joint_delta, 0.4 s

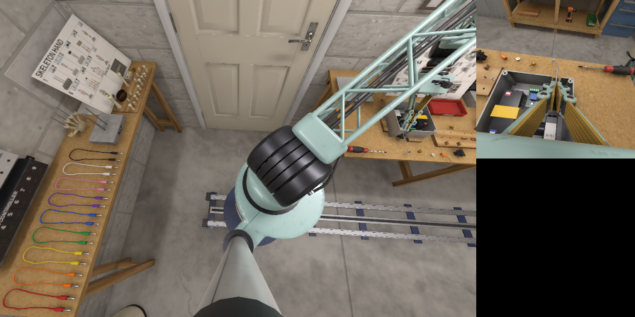R joints 99 65 77 -31 70 -29, -249 -756 880, -42 49 -77, 76 65 0, 2. Torso joints 224. Base. Head -45 69. Camera 20 170 1627, 26 -26 -93, -71 -71 0

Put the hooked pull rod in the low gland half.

R500498507500496502498 B500500500
